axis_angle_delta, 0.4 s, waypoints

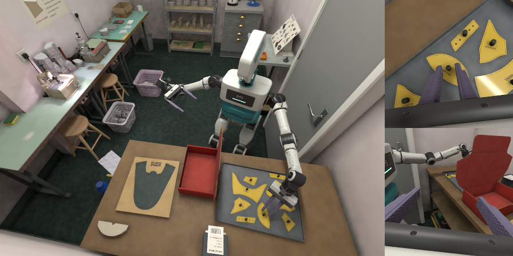R 393 -279 238, 14 96 -23, 98 -16 -10, 128. L 735 403 48, 51 -15 -85, -28 -96 1, 28. Base. Camera 1125 179 1078, -53 -31 -79, -49 87 -2

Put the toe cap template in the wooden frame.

right position: 0.0 0.0 0.0
left position: 1.2 -0.3 -2.1; rotation: 0.26 -0.24 0.94 1.8
base: 0.0 0.0 0.0
